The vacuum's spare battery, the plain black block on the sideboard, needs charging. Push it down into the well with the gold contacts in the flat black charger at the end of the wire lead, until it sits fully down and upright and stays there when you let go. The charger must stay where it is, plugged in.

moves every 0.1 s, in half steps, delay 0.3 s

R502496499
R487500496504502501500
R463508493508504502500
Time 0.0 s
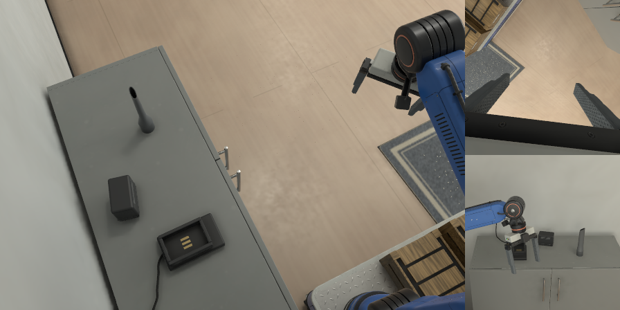C564 R582702387507597524410496544128

R435512488513506504500
R414516486519508508500
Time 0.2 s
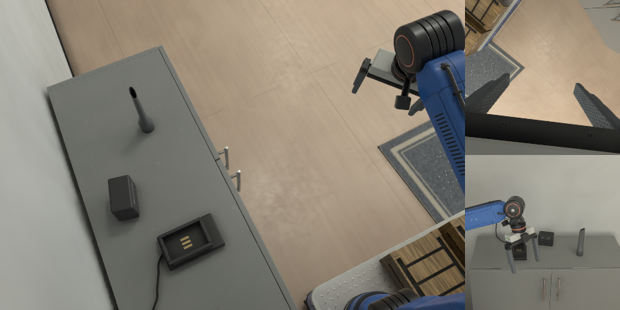C564 R581702387507597525410495544128

R396516483522510515500
R384518481525512522500
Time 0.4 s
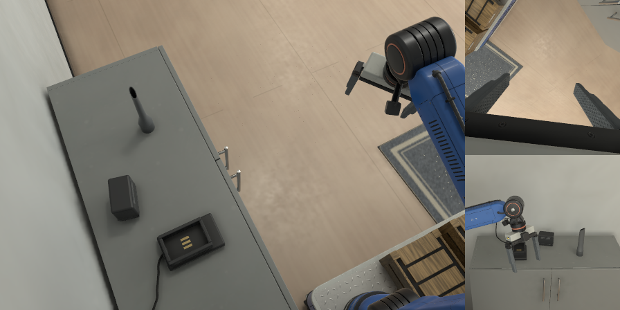C564 R574704386507595529411493546128

R378520481523512528500
R374518480520510536500
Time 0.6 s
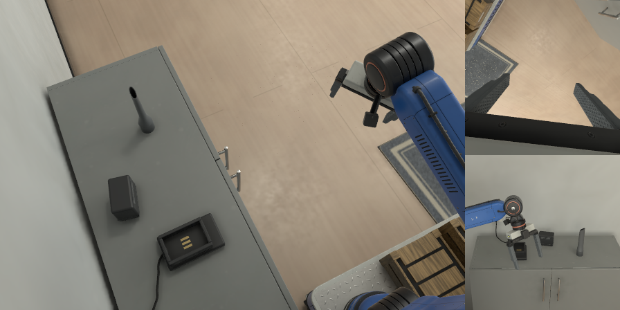C564 R563706384504593537414485548128

R373518478515510540500
R372518475509510547500
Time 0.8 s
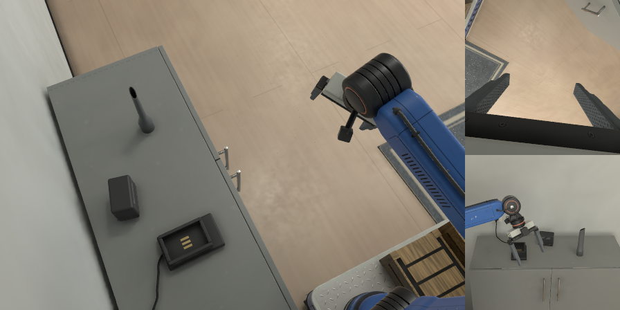C564 R550709382498589545418473551128

R368518474501508551500
R368518472493508550500
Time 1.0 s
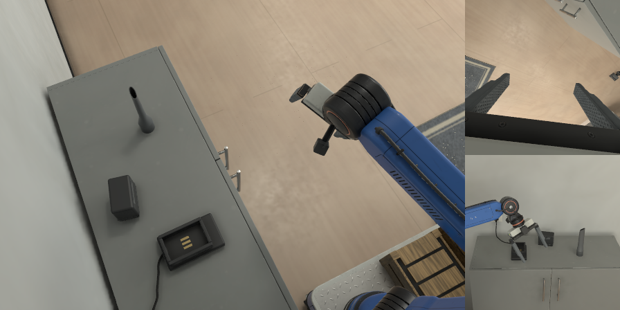C564 R536711380488586550425459552128

R371520471485506550500
R371520471476504549500
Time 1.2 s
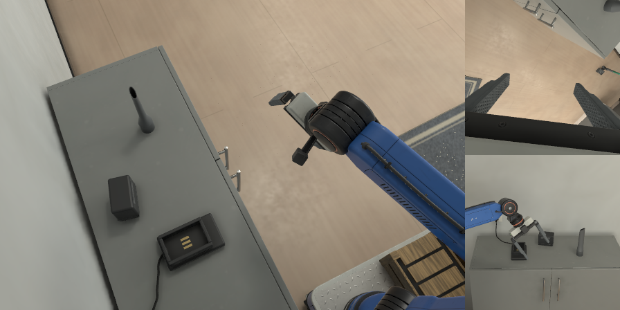C564 R522713377475582552435446554128

R372520467469504547500
R372522467462502541500
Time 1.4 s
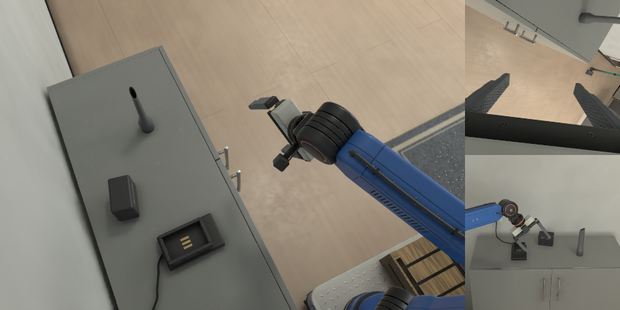C564 R507716374463579549447439558128

R375522466458502535500
R375524466455502530500
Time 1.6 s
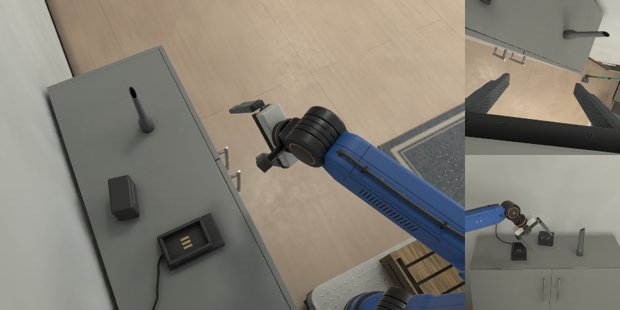C564 R493718371451576542459437566128

R376526466453502525500
R379528465452500519500
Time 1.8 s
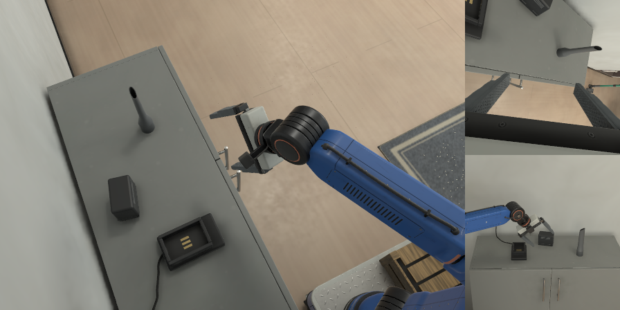C564 R480721367442575531467444576128

R381530465452500513500
R383532466454500507500
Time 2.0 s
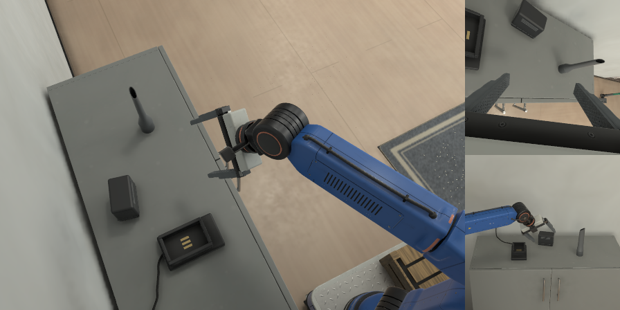C564 R466725363436574519472455585128

R385534467458500502500
R389538468463500499500
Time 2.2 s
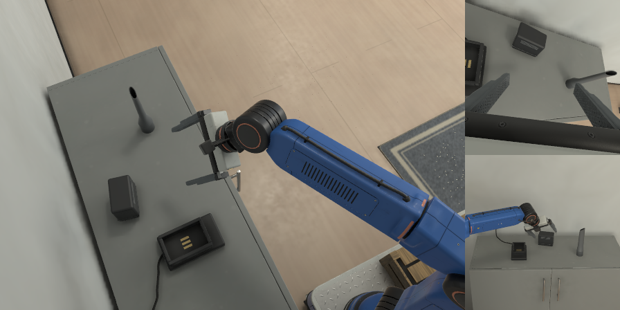C564 R453728360433574506474469591128

R402538472471500499500
R415536476479500500500
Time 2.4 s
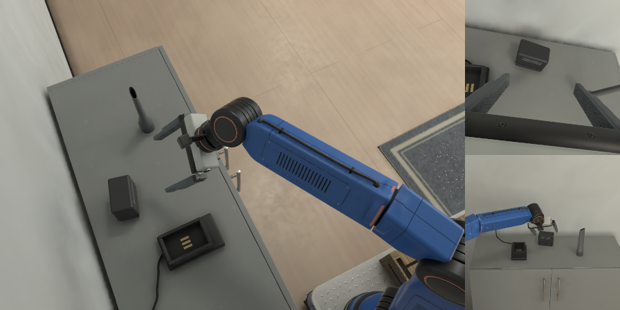C564 R441732356433574495475483595128

R434528482487500500500
R451522489
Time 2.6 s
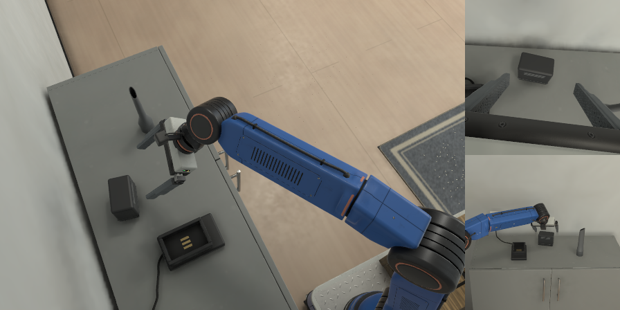C564 R429737353434574487475494597128

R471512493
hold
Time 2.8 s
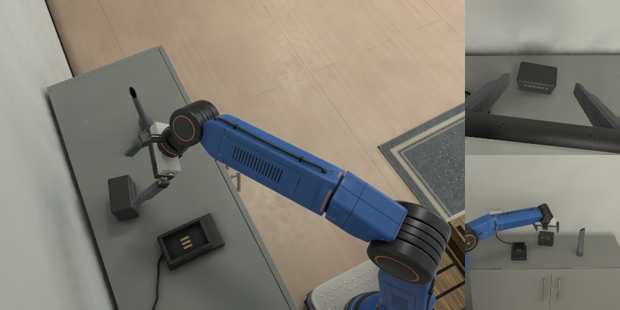C564 R422741351434573483475500597128

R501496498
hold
